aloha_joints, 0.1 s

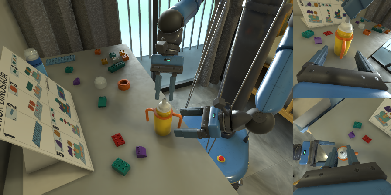R joints -29 2 91 10 -57 163, 501 57 162, 44 41 -80, 69 -72 1, 30. L joints 14 1 53 84 -63 59, 464 107 63, 52 -79 -34, -84 -55 0, 86. Torso joints 815. Base. Camera 811 382 533, -46 -61 -64, -79 61 -2
[0.244, 0.013, 0.928, 1.467, -1.100, 1.022, 0.92, -0.510, 0.035, 1.594, 0.174, -1.001, 2.842, 0.32, 0.815, 0.000, 0.000, 0.000]

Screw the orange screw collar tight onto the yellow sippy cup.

[0.243, 0.013, 0.928, 1.467, -1.100, 1.023, 0.92, -0.469, 0.027, 1.655, 0.190, -1.103, 2.676, 0.44, 0.815, 0.000, 0.000, 0.000]
